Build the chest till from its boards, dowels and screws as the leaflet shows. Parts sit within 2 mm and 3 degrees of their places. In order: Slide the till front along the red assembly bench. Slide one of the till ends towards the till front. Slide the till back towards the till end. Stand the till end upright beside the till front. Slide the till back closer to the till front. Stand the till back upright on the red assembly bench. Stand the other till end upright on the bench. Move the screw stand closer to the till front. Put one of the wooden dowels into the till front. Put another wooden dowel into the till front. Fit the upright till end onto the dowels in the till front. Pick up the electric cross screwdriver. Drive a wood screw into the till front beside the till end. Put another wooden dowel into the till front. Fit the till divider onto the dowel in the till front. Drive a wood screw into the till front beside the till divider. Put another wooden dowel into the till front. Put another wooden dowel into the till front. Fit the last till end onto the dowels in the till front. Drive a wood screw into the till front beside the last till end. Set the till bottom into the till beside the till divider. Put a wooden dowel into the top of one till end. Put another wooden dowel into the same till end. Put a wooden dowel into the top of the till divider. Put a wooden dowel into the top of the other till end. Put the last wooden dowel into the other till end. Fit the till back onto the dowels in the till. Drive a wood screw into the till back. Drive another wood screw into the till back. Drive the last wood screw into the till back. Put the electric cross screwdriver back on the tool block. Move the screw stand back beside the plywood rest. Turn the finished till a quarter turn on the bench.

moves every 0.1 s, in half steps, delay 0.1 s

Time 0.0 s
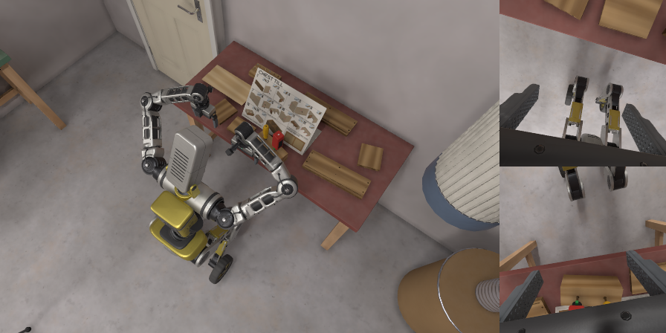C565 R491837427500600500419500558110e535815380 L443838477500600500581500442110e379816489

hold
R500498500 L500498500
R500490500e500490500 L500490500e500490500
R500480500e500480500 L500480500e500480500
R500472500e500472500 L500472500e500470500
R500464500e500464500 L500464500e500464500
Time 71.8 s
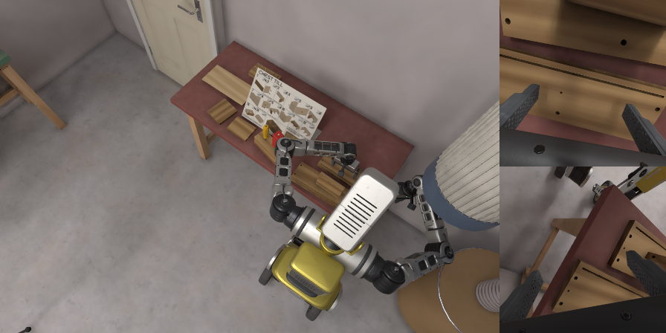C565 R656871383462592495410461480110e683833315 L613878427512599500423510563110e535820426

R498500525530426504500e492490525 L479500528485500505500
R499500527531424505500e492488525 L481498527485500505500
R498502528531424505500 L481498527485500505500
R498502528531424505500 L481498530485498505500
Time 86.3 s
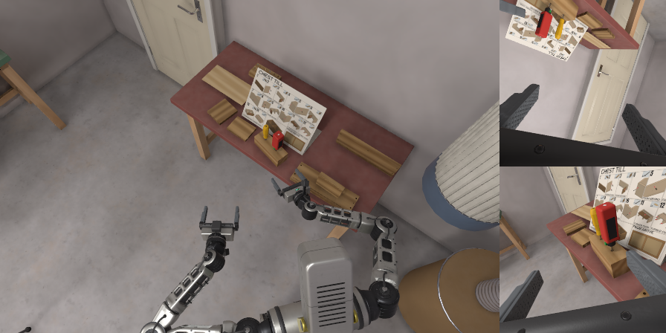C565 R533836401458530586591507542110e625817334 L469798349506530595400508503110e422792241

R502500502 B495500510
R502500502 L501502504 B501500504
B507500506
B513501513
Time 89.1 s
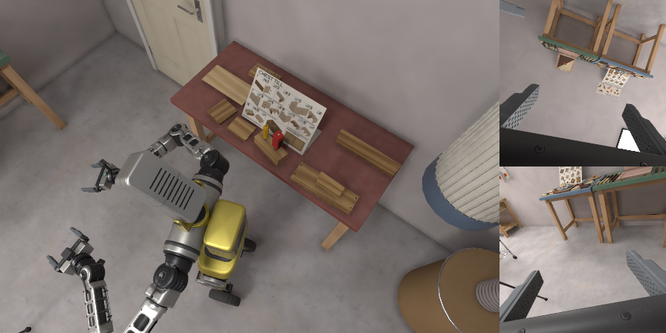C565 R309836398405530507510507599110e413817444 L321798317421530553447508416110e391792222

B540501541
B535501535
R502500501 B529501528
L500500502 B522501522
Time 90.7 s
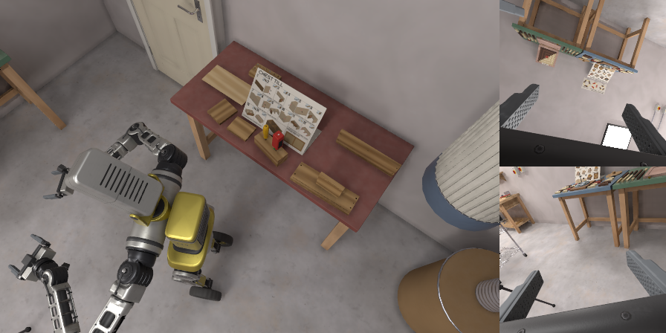C565 R271836397405530502504507600110e373817449 L287798316418530549451508413110e358792226

R499502503 B526499452
B528499447
B531498442
L501500502 B533498439
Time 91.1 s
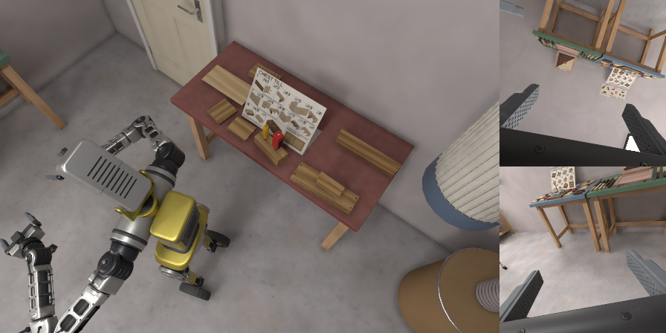C565 R270836423406530517520507598110e380817459 L272798341426530561438508422110e328792242

B535498436
B536498432
R501500502 B537497429
L500500503 B539497426
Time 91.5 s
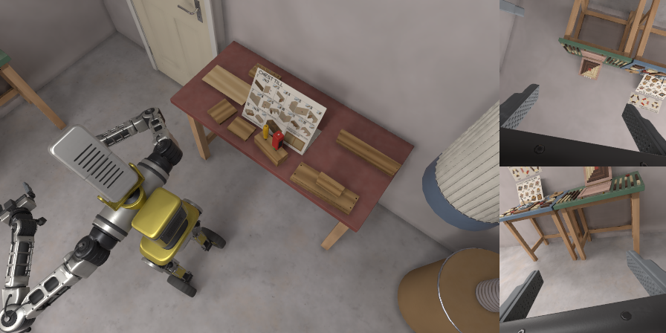C565 R274836457411530536539507592110e390817470 L260798376440530575424508436110e294792269

B541497424
B542497421
B542497420
B543497419
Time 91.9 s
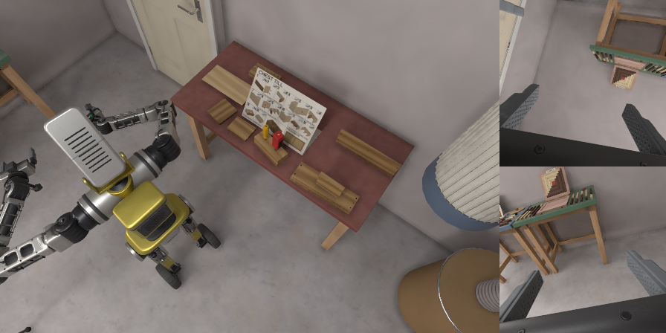C565 R286836491421530553557507582110e400817478 L256798414457530585412508453110e269792297

B544497418
B544497416
L502500501 B544496416
B545496416
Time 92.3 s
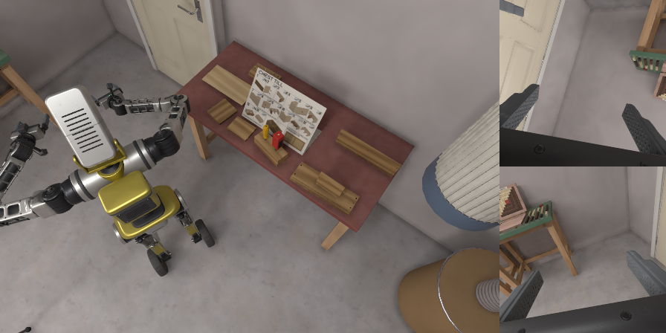C565 R310836526437530572576507564110e417817485 L261798460480530593403508477110e244792344

B545497417
B544497418
B543497419
B542497420
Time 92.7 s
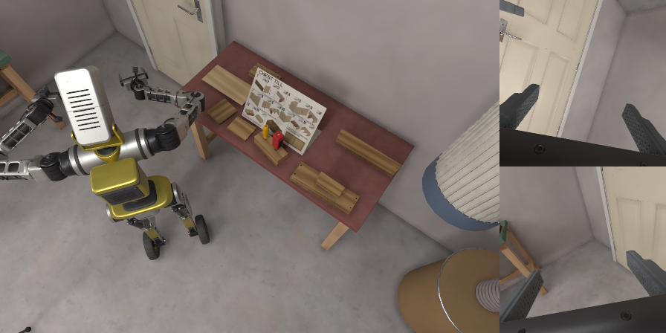C565 R342837555457530585590507542110e435817488 L278798505505530595400508503110e232792396

B541497421
B541497423
B540497426
B538497429
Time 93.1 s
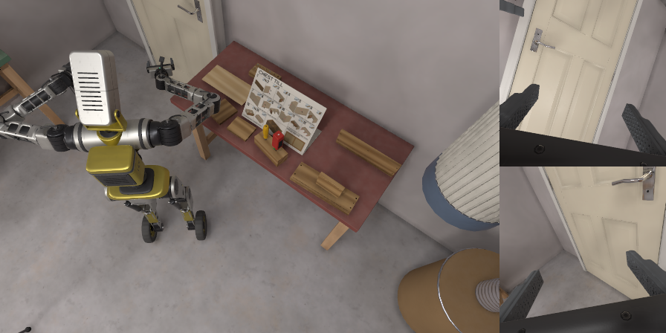C565 R384836576482530594598507516110e457817485 L308798544531530590405508530110e235792459

L500500498 B536498432
B534498435
B532498439
B530498443
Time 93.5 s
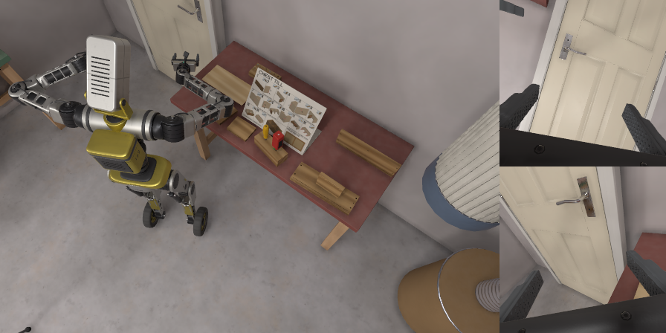C565 R418836583502530595600507495110e470817480 L337798568549530582413508549110e247792498

B529499447
B526499451
R498500501 B524499455
L499498498 B521499460
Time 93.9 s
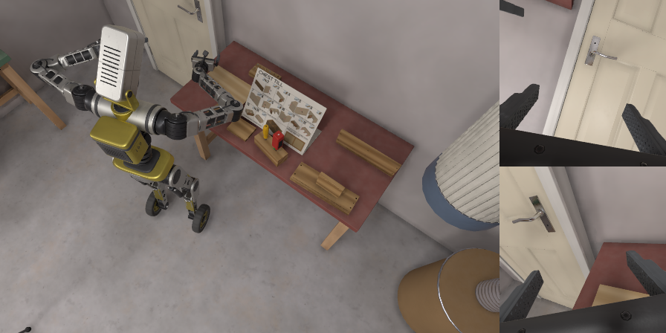C565 R442837584516530594598507481110e478817475 L360798581560530574421508561110e259792521

B518499465
R498498501 L497500499 B516500470
B513500476
R498500501 B510500481
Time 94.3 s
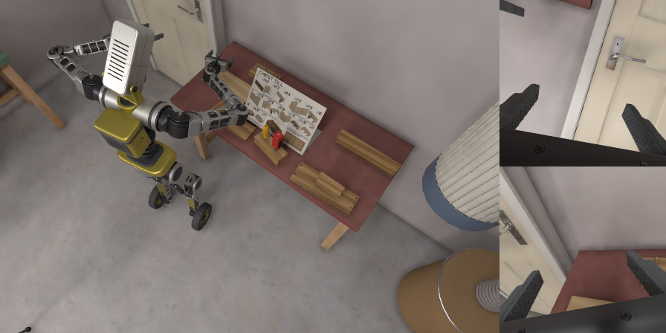C565 R461836582526530592595507470110e484817470 L379798588568530567428508569110e271792540

B507500486
R497500499 L497498499 B505500491
hold
hold
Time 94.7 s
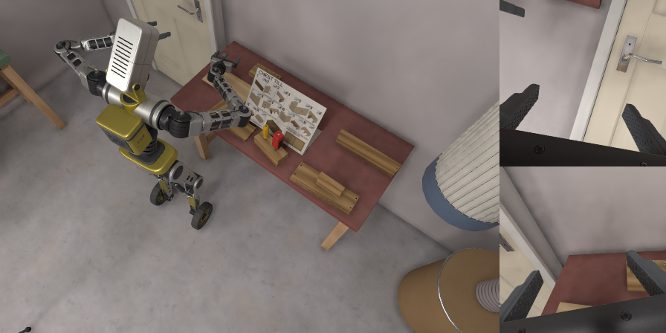C565 R468836581531530590594507466110e486817469 L387798591571530563432508573110e277792547

hold
hold
hold
R500512483498500504500 L518524487497504502500
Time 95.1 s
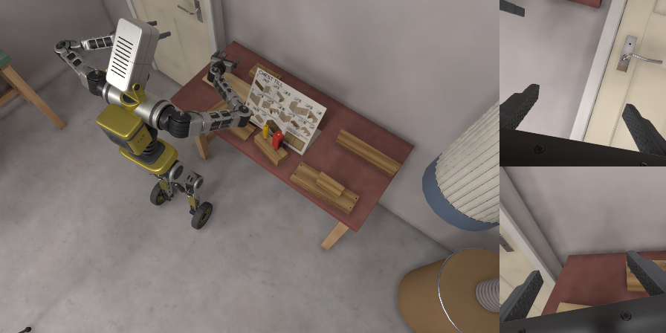C565 R468836581531530590594507466110e486817469 L387798591571530564432508573110e277792547

R499526461497500507460 L538554468492510503460
R497542433494500509460 L564590442486518505460
R494552411490500514460 L583616417481524508460
R497558402490502517475 L584628397480524509475
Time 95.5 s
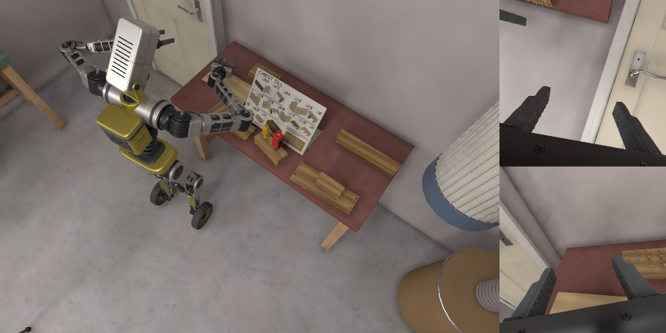C565 R467843570529535589593511465055e490819457 L397813581576537553439512578059e286800553

R500560400490502517500 L578628388480524509500
R496562397489502515500 L577628387480526509500
R493564397490502514500 L578628388480526509500
R493562397492502516500 L578628396480524509500
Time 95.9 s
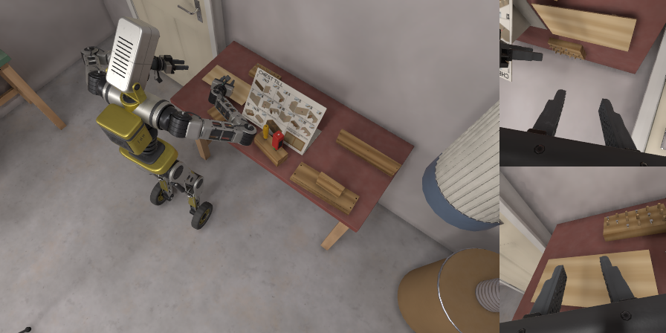C565 R467857548525545586591520463045e492820439 L416842557581549531454521586045e303818556

R495558396490502517500 L577626408481522508500
R493560397489502515500 L582614432486518508500
R491560404489502515500 L586594459489514505500
R493546424491502511500 L572566484
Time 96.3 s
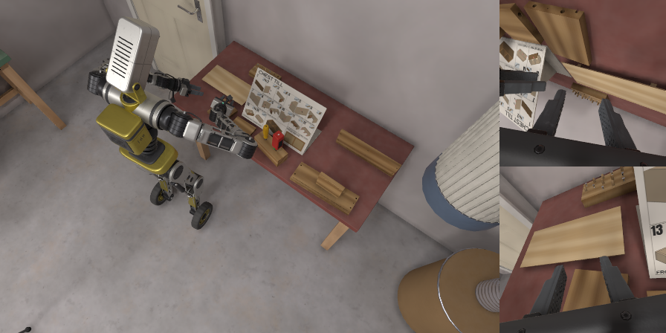C565 R465870524521554581587528459045e492815422 L434868539581557512466530589045e323832553

R496530449495502506500 L549540500498502501500
R497516475 L525518504
R500506493498500501500
L501500504500500500500
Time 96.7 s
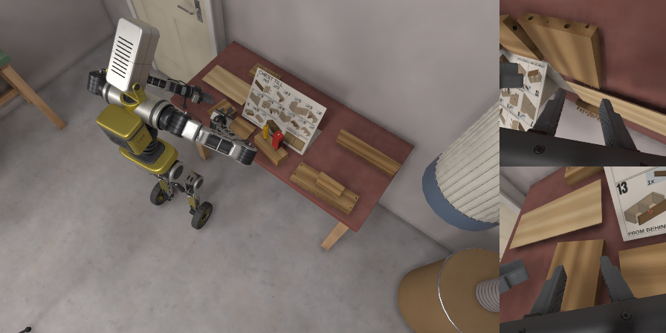C565 R464876515519558579585531458045e491814417 L443876538581558509468531589045e330834551

hold
hold
R498508504 L502508499
R495520506 L505518494
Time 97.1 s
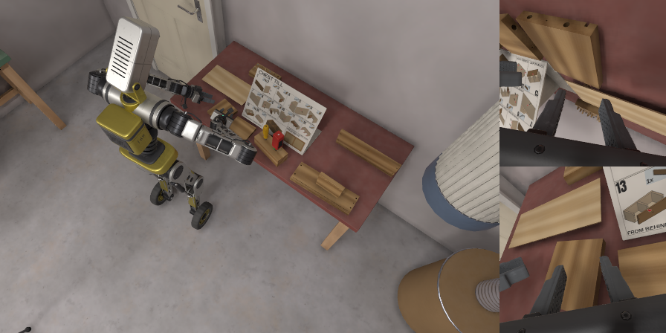C565 R464876515519558579585531458045e492814418 L443876538581558509468531589045e330834552

R493534507 L512530486
R494542509 L516540484500502500500
R495542506 L512542489
R493538505500502500500 L507538493
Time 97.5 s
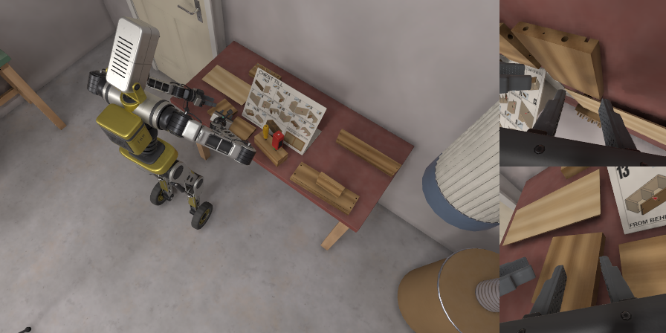C565 R463883517519558579585530457045e490819420 L446882536581558509468531590045e333837549

R493528505 L504528492
R493516505 L506518491
R491508509 L507510490
R489504513 L508506487
